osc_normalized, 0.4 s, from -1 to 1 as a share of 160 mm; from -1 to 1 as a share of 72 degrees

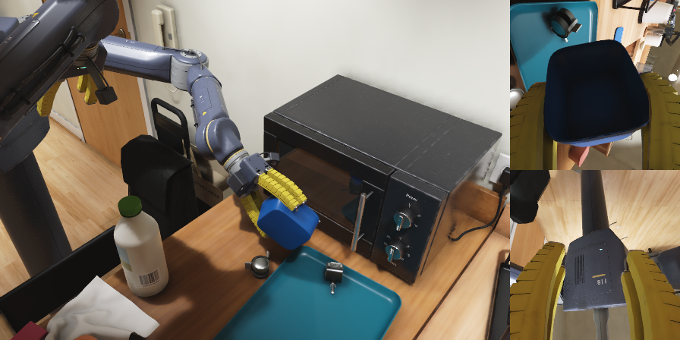R 378 -182 1340, -52 23 -83, -57 -81 13, 69. L 806 -166 1075, 72 -51 -47, 50 -8 86, 90. Camera 861 -839 1738, -14 78 -62, 99 17 -1

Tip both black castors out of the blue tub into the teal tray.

[0.425, 0.068, -0.312, -0.019, 0.217, -0.332, -0.23, -0.234, 0.240, -0.010, 0.271, -0.202, -0.141, -0.56]
